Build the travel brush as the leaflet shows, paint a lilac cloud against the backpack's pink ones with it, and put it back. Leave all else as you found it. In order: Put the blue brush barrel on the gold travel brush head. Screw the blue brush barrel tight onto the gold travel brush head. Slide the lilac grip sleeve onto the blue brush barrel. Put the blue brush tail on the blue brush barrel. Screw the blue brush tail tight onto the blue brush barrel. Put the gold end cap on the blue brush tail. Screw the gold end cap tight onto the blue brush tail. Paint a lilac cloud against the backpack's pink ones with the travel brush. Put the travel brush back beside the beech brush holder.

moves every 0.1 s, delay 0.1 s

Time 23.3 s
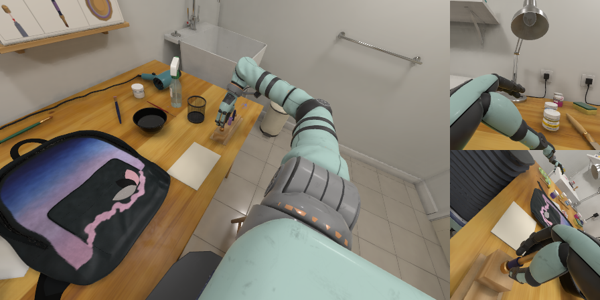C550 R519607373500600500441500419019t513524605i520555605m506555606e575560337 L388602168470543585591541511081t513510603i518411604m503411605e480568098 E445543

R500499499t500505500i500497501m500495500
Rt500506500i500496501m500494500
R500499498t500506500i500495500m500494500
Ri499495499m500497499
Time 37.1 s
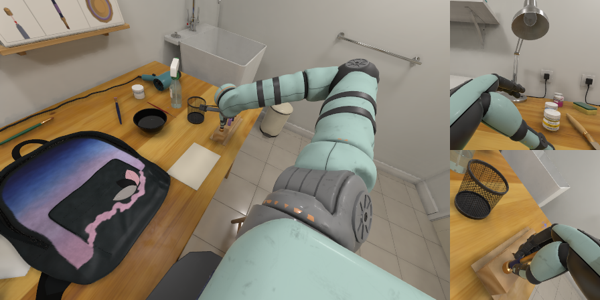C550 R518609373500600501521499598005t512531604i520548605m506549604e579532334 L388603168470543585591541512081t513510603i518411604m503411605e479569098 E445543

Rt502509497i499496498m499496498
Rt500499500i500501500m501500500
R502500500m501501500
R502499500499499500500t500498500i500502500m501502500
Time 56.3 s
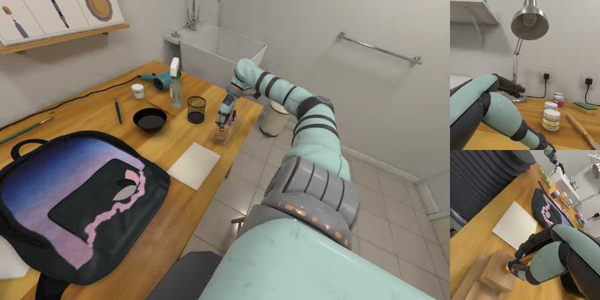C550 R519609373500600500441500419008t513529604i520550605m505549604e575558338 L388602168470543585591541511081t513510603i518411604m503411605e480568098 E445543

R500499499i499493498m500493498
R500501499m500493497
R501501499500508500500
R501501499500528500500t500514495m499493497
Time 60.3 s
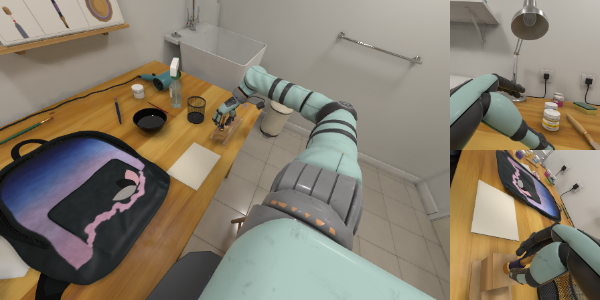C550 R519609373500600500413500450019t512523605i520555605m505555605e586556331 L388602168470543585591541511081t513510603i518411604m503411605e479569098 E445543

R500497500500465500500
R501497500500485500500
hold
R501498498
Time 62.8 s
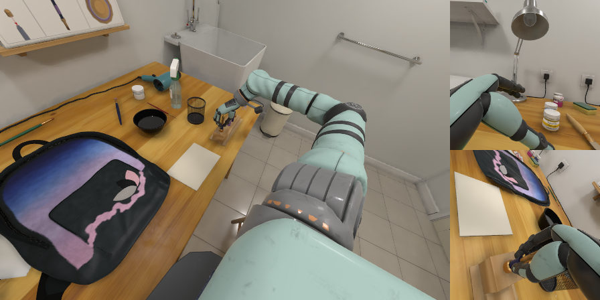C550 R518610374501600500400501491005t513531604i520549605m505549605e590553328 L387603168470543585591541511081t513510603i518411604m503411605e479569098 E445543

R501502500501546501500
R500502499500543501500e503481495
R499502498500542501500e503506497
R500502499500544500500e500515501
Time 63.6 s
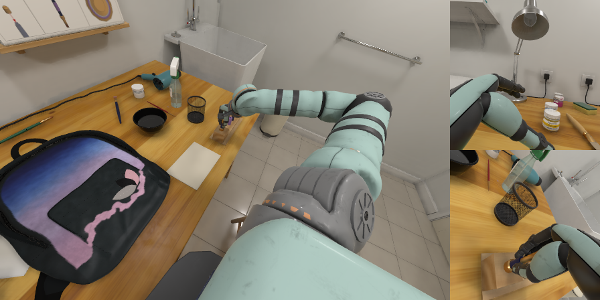C550 R519609373500600500475500597005t512531604i520549605m505549605e592543327 L388602168470543585591541512081t513510603i518411604m503411605e480568098 E445543

R501501501501530500500
hold
hold
hold
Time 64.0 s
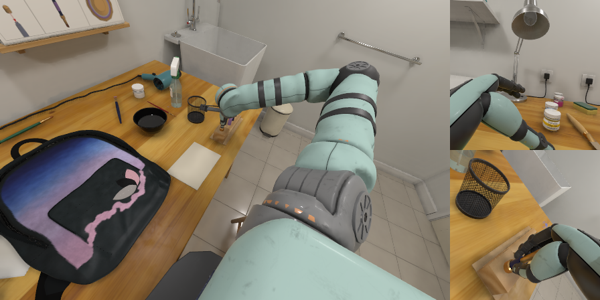C550 R519609373500600500520500598005t512531604i520548605m506550605e580533333 L388602168470543585591541512081t513510603i518411604m503411605e480568098 E445543

Rt502509497i499496499m499495498
R501500500t499500500i500499500m500499500
Rt500499500i500501500m500501500
R501499501500497500500t500499500i500502500m500502500
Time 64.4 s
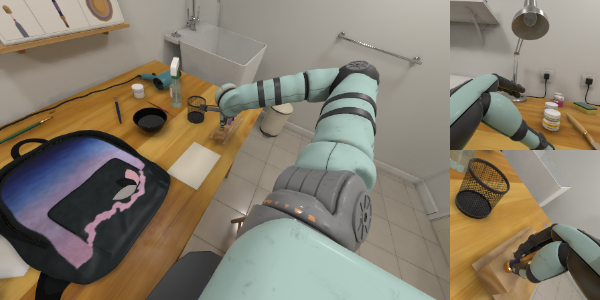C550 R519609373500600500520500598006t512530604i521549605m505550605e580533333 L388602168470543585591541511081t513510603i518411604m503411605e480568098 E445543

R501499500500479500500t500499500i500503500m500503500e525519489
R501499499499459500500t500498500i500503500m500503500
R502498499500451500500t500496500i500504500m501505500
R502498499500449501500m500503500
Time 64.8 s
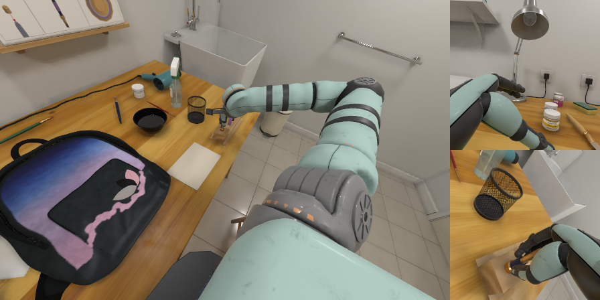C550 R519609373500600499489501599011t511528604i521551605m505553605e590541328 L388602168470543585591541511081t513510603i518411604m503411605e480568098 E445543

R501499499500450501500t501497500m500501500
R500498500501451501500t501498500
R501498501500452501500i499501500
R501497502500452501500
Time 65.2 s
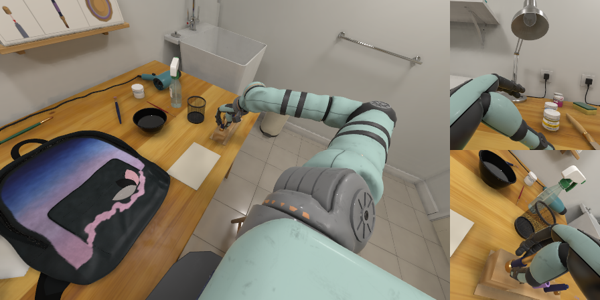C550 R519609373501600500423501564018t512525604i521554605m505555605e597547322 L388602168470543585591541511081t513510603i518411604m503411605e479568098 E445543

R500497501500451501500
R499497499500449501500
R499497499499449501500
R499497499499449501500
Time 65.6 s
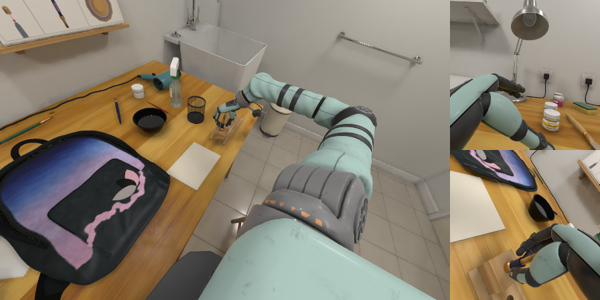C550 R519609373501600501400501494018t512524604i520555605m505555605e592554326 L388602168470543585591541511081t513510603i518411604m503411605e479568098 E445543

R500497499500449500500
R501497500500450500500
R501497500500466500500
hold
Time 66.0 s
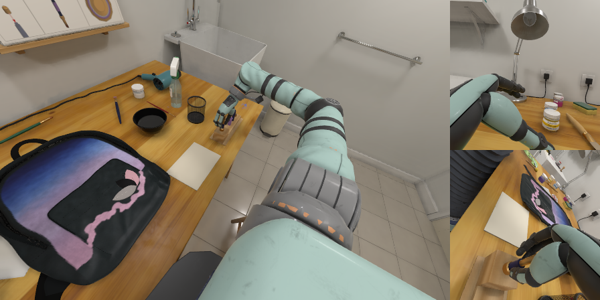C550 R519609373500600500432500426018t512524604i520555605m505555605e577558336 L388602168470543585591541511081t513510603i518411604m503411605e480568098 E445543

hold
hold
R500498499500499500500t500501500i500499500m500499500
Rt500505500i500495500m500496500
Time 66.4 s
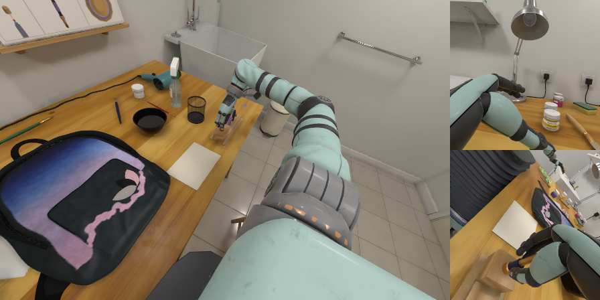C550 R519609373500600500441500419018t512524604i520555605m505555605e575558338 L388602168470543585591541511081t513510603i518411604m503411605e480568098 E445543

hold
Ri500495500m500496500
Rt500504500i500495500m500495500
Rt501506498i500497499m500498499
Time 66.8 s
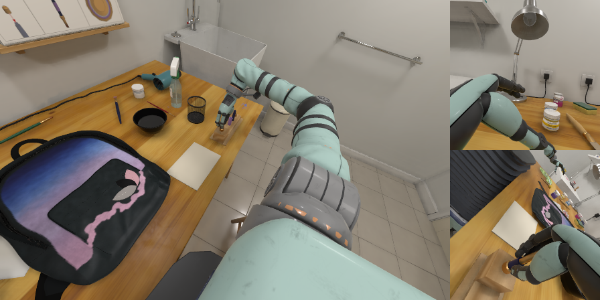C550 R519609373500600500442500419011t512528604i520551605m505551605e575558338 L388602168470543585591541511081t513510603i518411604m503411605e480568098 E445543

Rt502515494i499494497m499494497
Rt503523490i498491496m499492495
Ri498490496
Ri498488495m500490495
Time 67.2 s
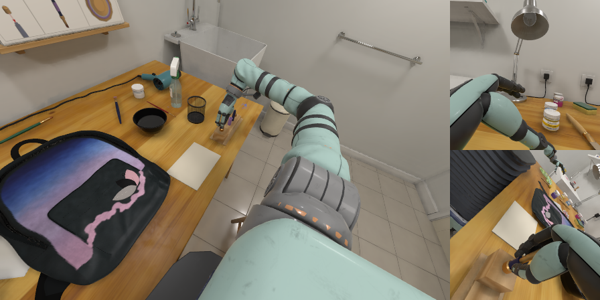C550 R519609373500600500442500419006t513531603i520550605m505549604e575558338 L388602168470543585591541511081t513510603i518411604m503411605e480568098 E445543

hold
R501500499
R501501499500502500500i497489496
R500501499500518500500
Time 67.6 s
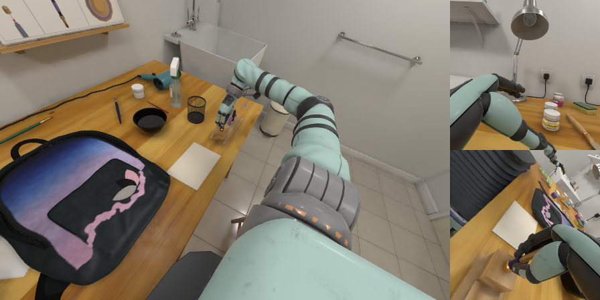C550 R519609373500600500442500419005t513531604i521549605m506549604e575558338 L388602168470543585591541511081t513510603i518411604m503411605e480568098 E445543

R501501499500538500500
R502501499500548500500e535495478
R501502499500551500500
R501502499500551500500
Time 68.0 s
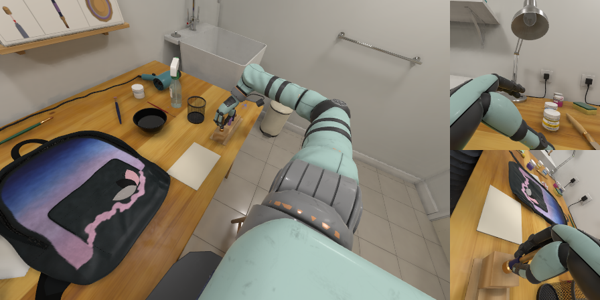C550 R519609373500600500416500446005t512531604i520549605m506549604e585556332 L388602168470543585591541511081t513510603i518411604m503411605e480568098 E445543

R501502500500551500500
R501502500500549500500
R501502499501546500500
R500502498500544501500e505482494
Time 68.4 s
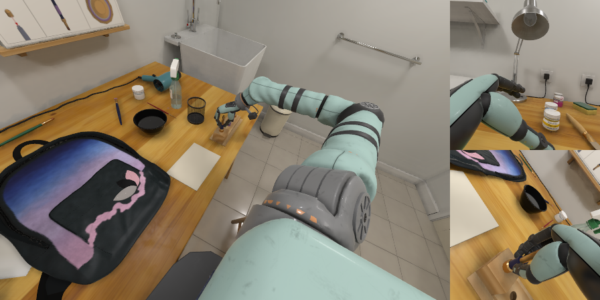C550 R518610374501600500402501521005t511531604i520549605m506549604e595548324 L387603168470543585591541512081t513510603i518411604m503411605e479569099 E445543

R499502498500542501500e503509497
R499502500500543500500e499516502
R499502500501547500500t506520491m499491496
R500501500501550500500
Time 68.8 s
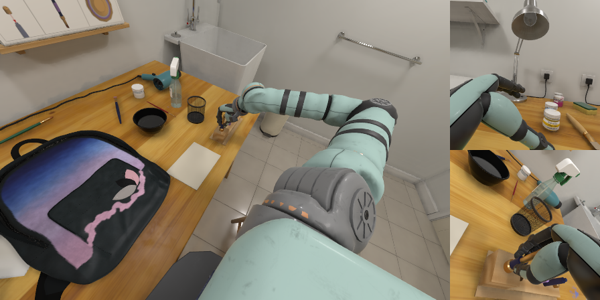C550 R519609373501600499443501582005t510531603i520548605m506549604e596546323 L388602168470543585591541511081t513510603i518411604m503411605e479568098 E445543

R499502500500551500500
R499502501500546500500e451456527
R501501501501528500500
Rt507520491
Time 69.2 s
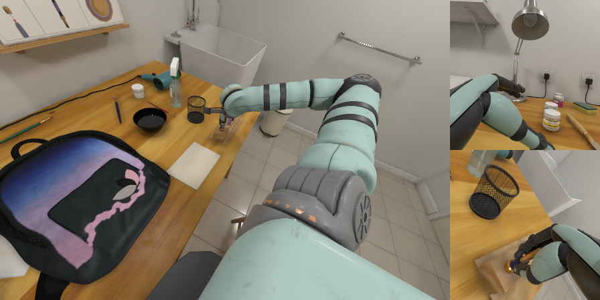C550 R518610373500600499505501600005t510531603i520548605m505549604e582536333 L388602168470543585591541512081t513510603i518411604m503411605e479568098 E445543

hold
hold
Rt506514495i498492497m500493497
R501500500t502504499i499498499m500498499
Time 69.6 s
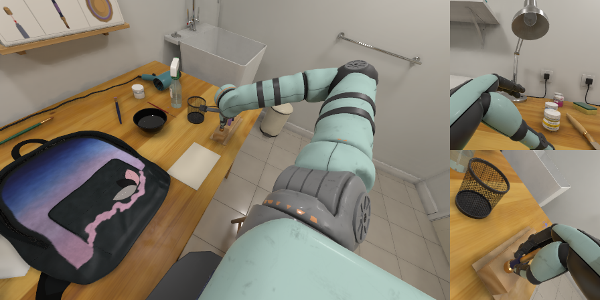C550 R518610373500600500521500598005t510532603i520548605m505549604e579533334 L388603168470543585591541512081t513510603i518411604m503411605e479569098 E445543

R501499500t500499500i500501500m500501500
R501499500500497500500t500499500i500501500m500502500
R501499500500479500500t500499500i500502500m500502500
R501498499499459500500t500498500i500502500m500503500e543540477
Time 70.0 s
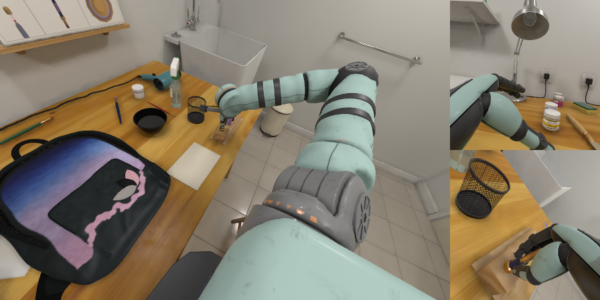C550 R519610373500600500520500598008t510530604i520550605m505550604e580534333 L388603168470543585591541511081t513510603i518411604m503411605e480569098 E445543

R502498499500451500500t500497500i500503500m500504500
R502499499500449501500
R501499499500450501500t501497500i500502500m500501500
R500497500501451501500t502498500i500502500m500501501
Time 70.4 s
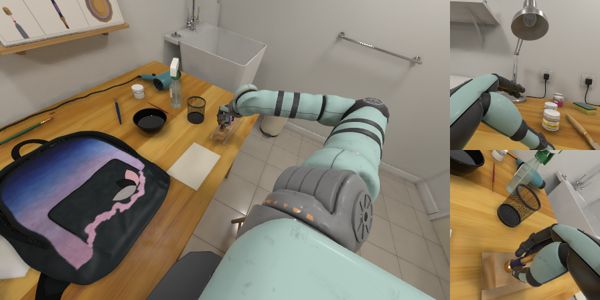C550 R518610373501600499452502588014t510527604i521553605m505554604e595548323 L388602168470543585591541511081t513510603i518411604m503411605e479569098 E445543

R500497501501451501500t502498501
R501497502500452501500
R500497501499451501500
R499498499499449501500t501499500
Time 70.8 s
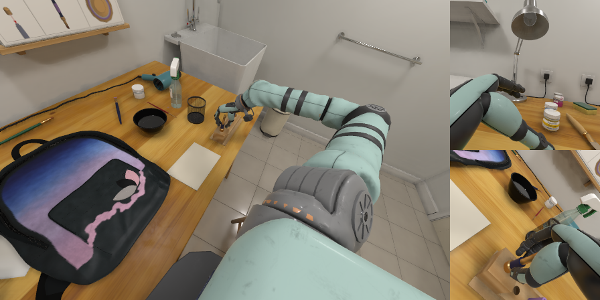C550 R519610373501600500405501532018t512524604i521555605m505555605e596551323 L388603168470543585591541511081t513510603i518411604m503411605e479569098 E445543

R499497499500448501500
R500497500500449501500
R500497500499449500500
R500497499500451500500
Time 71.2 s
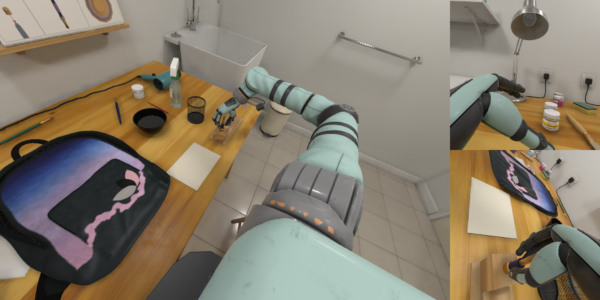C550 R519610373500600500406500465019t513524604i521555605m505555605e585557331 L388603168470543585591541511081t513510603i518411604m503411605e479569098 E445543

R501497499500467500500
R501497500500487500500
hold
hold
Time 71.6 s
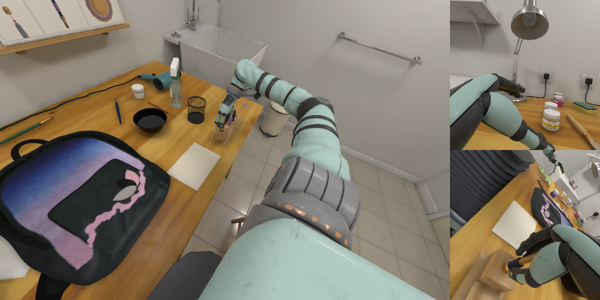C550 R519609373499600500441500419019t513523604i521555605m505555605e575559338 L388603168470543585591541511081t513510603i518411604m503411605e480568098 E445543

Rt500501500i499499500m500499500
R500499499t500505500i499496500m500495500
hold
Ri500496500m500495500
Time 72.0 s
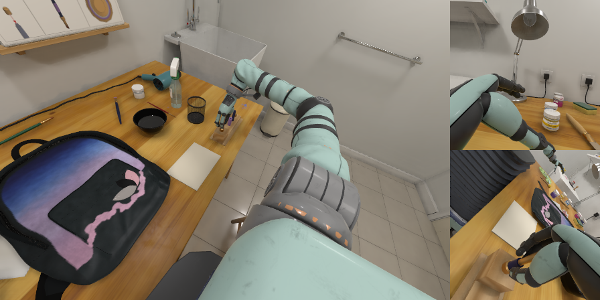C550 R519609373500600500441500419017t513525604i520554605m505554605e575559338 L388603168470543585591541511081t513510603i518411604m503411605e480569098 E445543

Rt500504500i500496500m500496500
Rt500502500i500496500
Rt501507498i500498499m500497499
Rt502516494i499495497m500494496
